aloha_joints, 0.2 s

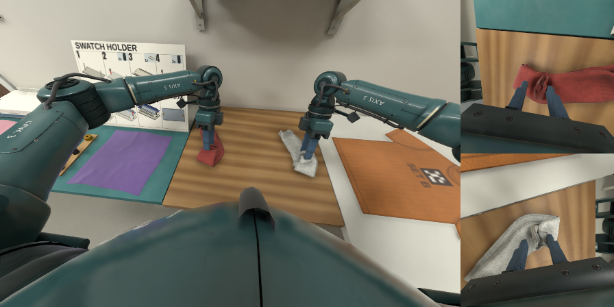R joints 83 37 -89 81 -80 100 -43, 458 -205 882, -37 1 -93, -93 4 37, 38. L joints 83 26 -90 78 -79 100 -42, 457 128 881, -37 3 -93, 93 -8 -37, 38. Torso joints 360. Base. Camera 104 9 1281, 62 8 -78, 12 -99 0
[1.446, 0.452, -1.571, 1.362, -1.386, 1.746, -0.733, 0.35, 1.443, 0.651, -1.561, 1.418, -1.389, 1.749, -0.742, 0.35, 0.360, 0.000, 0.000, 0.000]

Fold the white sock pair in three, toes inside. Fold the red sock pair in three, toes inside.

[1.457, 0.446, -1.570, 1.350, -1.386, 1.752, -0.718, 0.35, 1.452, 0.647, -1.559, 1.412, -1.391, 1.755, -0.756, 0.35, 0.360, 0.000, 0.000, 0.000]
